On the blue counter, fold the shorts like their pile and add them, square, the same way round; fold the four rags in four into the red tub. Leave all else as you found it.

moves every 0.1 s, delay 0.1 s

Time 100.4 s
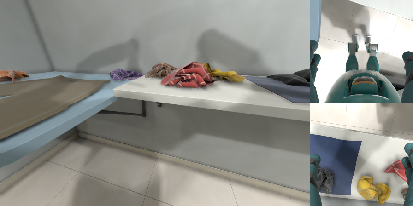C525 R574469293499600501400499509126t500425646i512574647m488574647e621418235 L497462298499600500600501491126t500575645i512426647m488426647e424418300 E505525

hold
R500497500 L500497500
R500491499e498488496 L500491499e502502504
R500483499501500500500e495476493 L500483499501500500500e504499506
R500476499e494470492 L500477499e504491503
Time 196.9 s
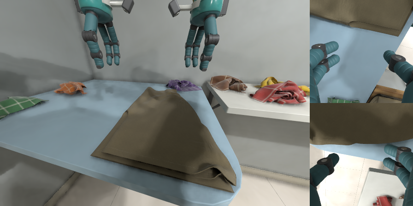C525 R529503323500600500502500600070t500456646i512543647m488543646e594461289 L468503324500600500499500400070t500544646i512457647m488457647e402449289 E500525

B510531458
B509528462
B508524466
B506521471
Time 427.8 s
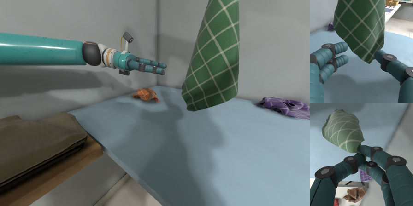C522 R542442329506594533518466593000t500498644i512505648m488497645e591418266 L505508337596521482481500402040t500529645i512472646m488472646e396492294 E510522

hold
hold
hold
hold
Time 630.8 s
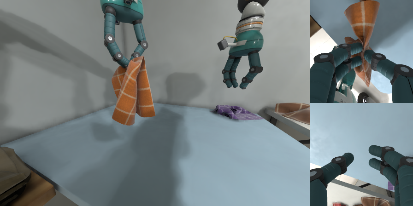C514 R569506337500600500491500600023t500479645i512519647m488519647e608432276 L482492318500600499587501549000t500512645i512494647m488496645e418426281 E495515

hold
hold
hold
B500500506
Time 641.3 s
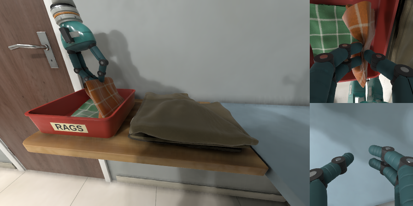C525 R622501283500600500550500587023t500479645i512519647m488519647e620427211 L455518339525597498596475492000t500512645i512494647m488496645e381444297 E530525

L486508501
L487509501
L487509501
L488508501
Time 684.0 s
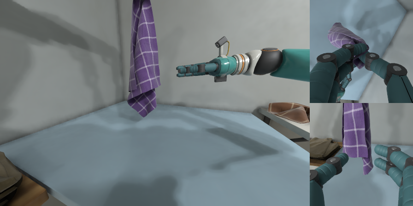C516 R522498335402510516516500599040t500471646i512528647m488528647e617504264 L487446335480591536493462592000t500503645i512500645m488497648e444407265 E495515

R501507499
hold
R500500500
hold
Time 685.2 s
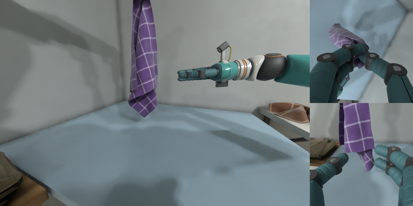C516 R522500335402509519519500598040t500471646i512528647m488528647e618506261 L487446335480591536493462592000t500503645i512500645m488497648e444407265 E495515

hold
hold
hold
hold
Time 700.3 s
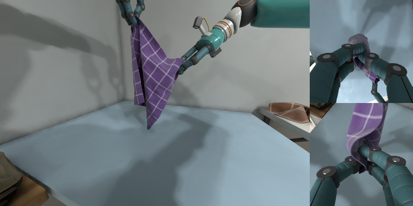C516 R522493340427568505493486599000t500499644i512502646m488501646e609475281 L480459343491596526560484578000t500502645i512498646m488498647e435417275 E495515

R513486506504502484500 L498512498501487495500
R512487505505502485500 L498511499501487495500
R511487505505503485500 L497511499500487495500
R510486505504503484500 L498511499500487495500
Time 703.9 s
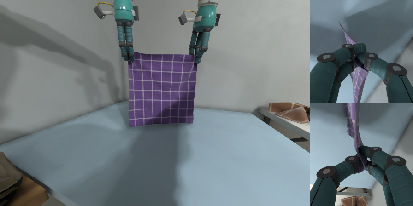C516 R538487351498596529493471595000t500500644i512503647m488501647e595454289 L475487347498596529494471596000t500501644i512499646m488499647e424423277 E495515

R501513486498500499500 L501513486499500500500
R502511481496500499500 L501510481496499500500
R502510479495500500500 L502509480495499500500
R502510479494500500500 L502510479495500500500
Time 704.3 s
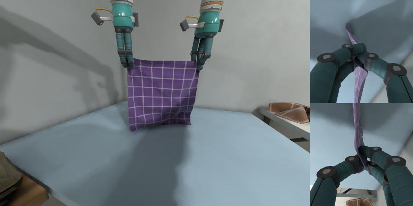C516 R539492345498597525493474596000t500500644i512503647m488501647e597456288 L475492340498597525493475597000t500501644i512499646m488499647e422423277 E495515

R502510480494500499500 L502511480495500499500
R502512481495500499500e506500496 L501511481494500499500
R502513481495500499500 L501512481494500499500
R502512481494500499500 L502513481495500500500
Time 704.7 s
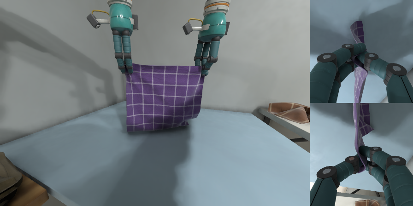C516 R539497336499598518493482598000t500500644i512503647m488501647e601457286 L476497332499598518493482598000t500502644i512499646m488499647e420423276 E495515

R502513481494500499500 L502514481494500500500
R502512482495501500500 L501513481494499499500e498500499
R502513481495500500500 L501513481495499499500
R502513481494500499500 L501512481495500500500
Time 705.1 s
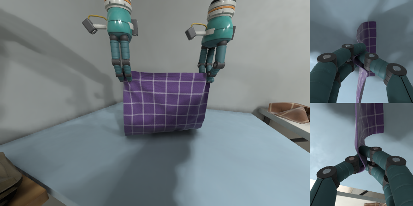C516 R540503327500600510493490599000t500500644i512503647m488501647e603459285 L476503323499600510493490599000t500502644i512499646m488499647e418424276 E495515

R502512481494500499500 L501512481494500500500
R501513481495500500500 L501513482494500499500
R501514482496500500500 L501514482496500499500
R502514482 L502515482
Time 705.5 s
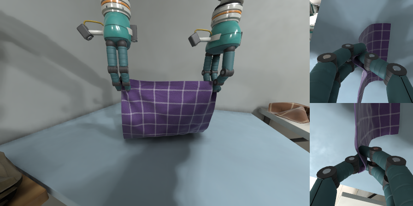C516 R540509319500600502493498600000t500500644i512503647m488501647e606461283 L477508314500600502493498600000t500502644i512499646m488499647e417425277 E495515

R502514482499500500500 L502515482499500500500
R502515483 L501516483
R502516483 L501516483
R502516483 L501516483
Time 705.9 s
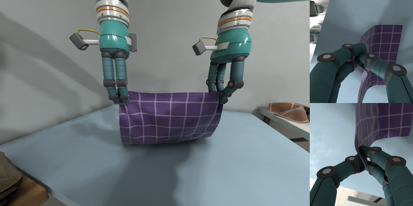C516 R541515311500600501493499600000t500500644i512503647m488501647e609463281 L477515306500600501493499600000t500502644i512499646m488499647e416426277 E495515

R502515483e505501495 L502516483
R502516482 L501516483
R501515483 L501516483
R501515483 L502515483
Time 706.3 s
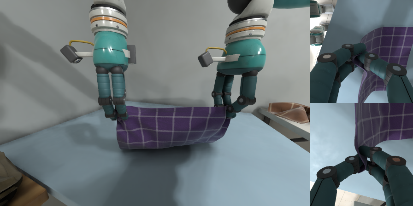C516 R542522303500600501493499600000t500500644i512503647m488501647e612465279 L478522299500600501494499600000t500502644i512499646m488499647e417427277 E495515

R501512487 L501512486e506499501
R501508490 L500509490
R501504495
L500501499
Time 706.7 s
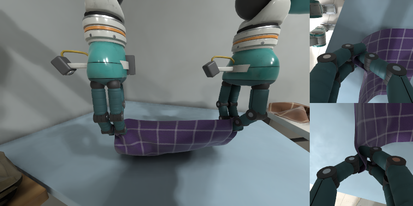C515 R544526303500600501491499600000t500500644i512503647m488501647e616466284 L481527297500600501492499600000t500502644i512499646m488499647e421426281 E495515

R500500500 L500500500
hold
R500500500
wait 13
R500500504500499500500 L500500504499499500500
R500499510499497500500 L499500509499497500500
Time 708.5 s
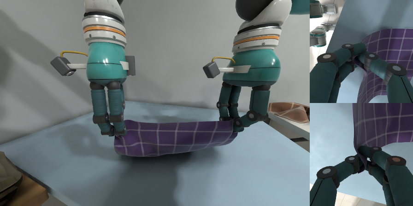C516 R542527298500600501493499600000t500500644i512503647m488501647e614467277 L478527293500600501494499600000t500502644i512499646m488499647e418426278 E495515

R499498515499496500500 L499501514500496500500
R498498519500496500500 L499500517500496500500
R499499521500496500500 L499501518
R499501521 L498502518500499500500
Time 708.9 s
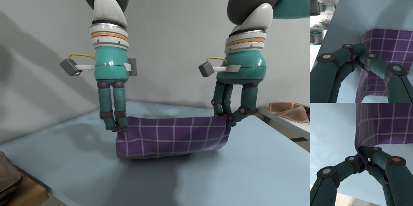C516 R541526304500600500488500599000t500500644i512503647m488501647e612467279 L478527299500600500489500599000t500502644i512499646m488499647e419428279 E495515

R499502520500499500500 L498503518
R499503520 L499503518500499500500
R498503520 L499504518
R499504520 L499505517499500500500
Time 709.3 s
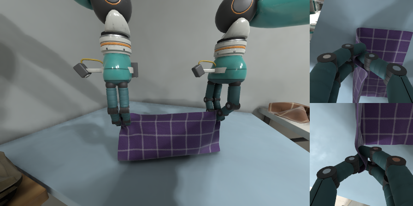C516 R541527313500600499486501599000t500500644i512503647m488501647e609469282 L478528307500600500487500599000t500502644i512499646m488499647e419432281 E495515

R499506520497500500500 L499507516496500500500
R499509519495500500500 L498510516493500499500
R498511518493500499500e485504510 L498512515492500499500
R499512517492500499500 L499512515492500499500
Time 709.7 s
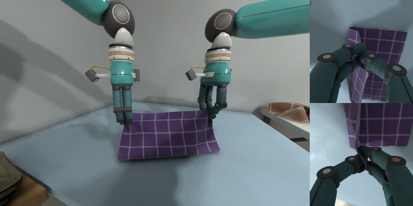C516 R541530322500600495486505599000t500500644i512503647m488501647e604471285 L477531314500600494488506599000t500502644i512499646m488499647e420438285 E495515

R499512518493499499500 L499512515492499499500
R499513517493499499500 L499513514492499500500
R499512517493500499500 L499512514494500500500
R499513516494500499500 L499513513496500499500
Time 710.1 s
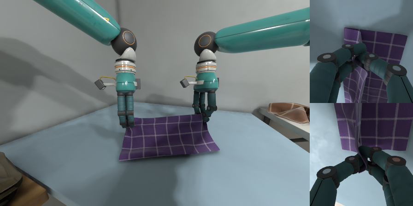C516 R540535329501599483485517597000t500500644i512503647m488501647e596475290 L477537320501598481487519597000t500502644i512499646m488499647e424448289 E495515

R499515515495500499500 L499515512496500499500
R499515514497500500500 L498515512497500500500
R499515514497500500500 L499515512497500500500
R499515514497500500500 L499514512497500500500
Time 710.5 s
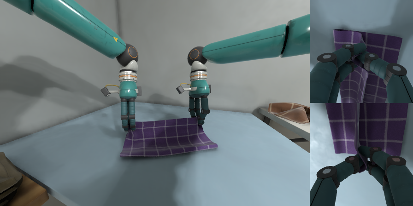C516 R540542336502597475486525596000t500500644i512503647m488501647e588479294 L476544326501597475488525596000t500502644i512499646m488499647e428457291 E495515

R499515514497500499500 L498514512497500500500
R499515514497500499500 L499514511497500500500
R499512512498500500500 L499512509
R500509508499500500500 L499508507499499500500
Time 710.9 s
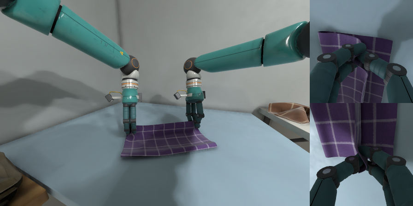C516 R539548342502595470486530594000t500500644i512503647m488501647e578483297 L476550331502595470488530595000t500502644i512499646m488499647e434466293 E495515

R500504504 L500504503
hold
R500500500 L500500500500500500500
hold
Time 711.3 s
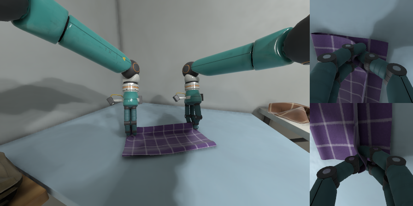C516 R539551344502595469486531594000t500500644i512503647m488501647e574484298 L476552333502595469487531594000t500502644i512499646m488499647e437469293 E495515

hold
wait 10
Rt500525483
R500500501t500518488i500484490m500484490 L499501501t500481487i500514491m500516490
Rt500500497i500500497m500501497 L499501501501500500500t500499496i500499497m500499496
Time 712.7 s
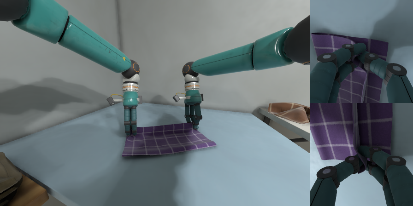C516 R539551344502595469486531594000t500500644i512503647m488501647e574484298 L476552333502595469488531594000t500502644i512499646m488499647e437469293 E495515

R500500501501500500500t500484501i500514500m500514500 L500501501t500515501i500485501m500486500
Rt500480502i500517501m500516501 Lt500519502i500482502m500484500
R500500501t500476504i500519502m500520502 L500500501t500523504i500479503m500480502
R500500501t500485502i500509501m500514501 Lt500514502i500488501m500487501
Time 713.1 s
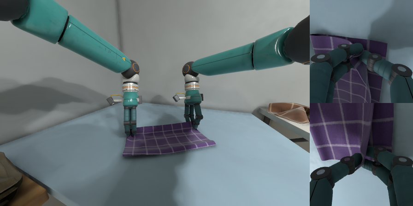C516 R539551345502595470486530594004t500489644i512512646m488510646e574484298 L476552333502595470488530595003t500510644i512490645m488490646e437469293 E495515

R500500501501500500500t500496500i500502500m500505500 L500500501501501500500t500504500i500497500m500495500
R500500501t500502500m500499500 Lt500498500m500501500
Li500502500m500502500
L500500501
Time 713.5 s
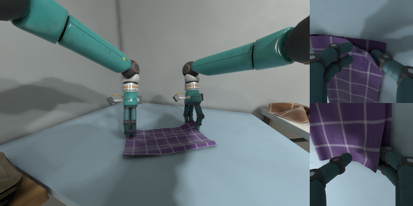C516 R539551345502596471486529595026t500477645i512520647m488521647e574484298 L476552334502596471488529595026t500522645i512479646m488479646e437469293 E495515

Rt500501500
hold
hold
R499500505503500500500 L499500504503500500500
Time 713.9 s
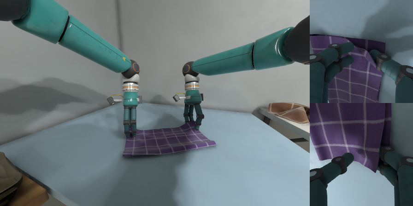C516 R539551345502596471486529595023t500479646i512520647m488519647e574484298 L476552334502596471488529595023t500520645i512481646m488481646e437469293 E495515

R499500509506500501500 L499499508506500500500
R500499510507500501500 L498499510507500500500
R501500510507500501500 L499499509507500500500
R500500510507500501500 L499500509507500500500
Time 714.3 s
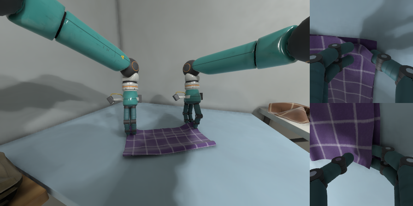C516 R539551349501598479486521597023t500479646i512520647m488519647e576484298 L475552337502598479488521597023t500520645i512481646m488481646e435467293 E495515

R500500510507500500500 L498500510507499500500
R499500510507500500500 L498499510507499501500
R500500509506500501500 L499499509506500501500
R500500505504500501500 L499500506
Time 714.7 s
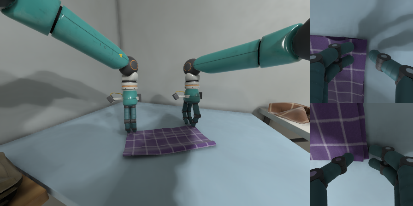C516 R539551354501599489486511598023t500479646i512520647m488519647e578483297 L475552342501599489488511599023t500520645i512481646m488481646e434465292 E495515

R500500502 L499500502501500500500
hold
hold
R500496500501500500500t500496500i500504500m500505500 L500494500502502500500t500505500i500496500m500496500
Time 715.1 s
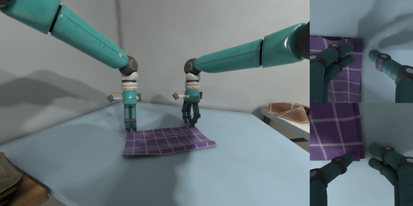C516 R539551355500600491486508599023t500479646i512520647m488519647e579483297 L475551343501600491488509599023t500520645i512481646m488481646e433464292 E495515

R501491500502500500500t500493500i500506500m500507500 L501486500504504500500t500512500i500488500m500488500
R501485500503500500500t500494500i500506500e510488499 L501477500506506501500i500489500m500489500
R502482500504499500500 L501473499506509501500e494473496
R503481500504499500500 L506478497504512500500
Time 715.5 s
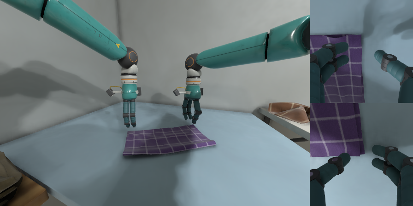C516 R539546355501600495486505599034t500473646i512525647m488525647e581480297 L475544343500600498495502600043t500531646i512471647m488471647e431458292 E495515

R504481499504498501500 L511485495502515500500
R507484496502496501500 L512490493500516500500
R510484494500495500500 L512489493500516500500
R511484492500494500500 L512489493500516500500
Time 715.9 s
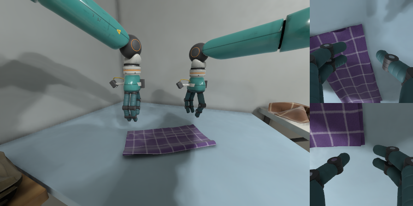C515 R543537359500600500479500598036t500473646i512526647m488526647e589475301 L481537345500600500516500599046t500532645i512469647m488469647e433451293 E495515

R511485492500493500500 L513490493500516500500
R511486492500493500500 L513490493500516500500
R511486492500494500500 L512489493500516500500
R511485492499494500500 L512489493500516500500
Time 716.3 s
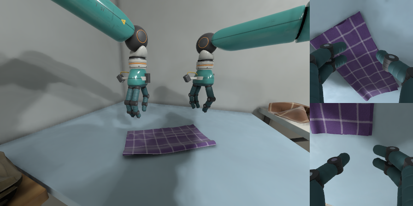C516 R547531350500600500471500596036t500473646i512526647m488526647e593472292 L485532338500600500541500591046t500532645i512469647m488469647e432449290 E495515

R511485492499494500500 L513489493500516500500
R511486492500494500500 L513492494500516500500
R512486492500493500500 L512494494500516500500
R512486492499493500500 L512495494500516500500
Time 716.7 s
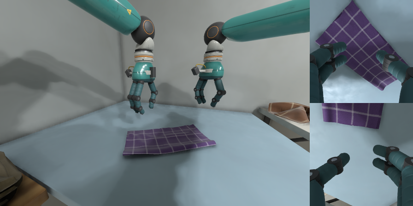C516 R552524346500600500463500593036t500473646i512526647m488526647e599469289 L490528335500600500563500578046t500532645i512469647m488469647e434447290 E495515

R511486491499492500500 L512495494500516500500
R511487491500492500500 L512496493500516500500
R512487491500492500500 L512496493500516500500
R512487490499491500500 L512496494500516500500
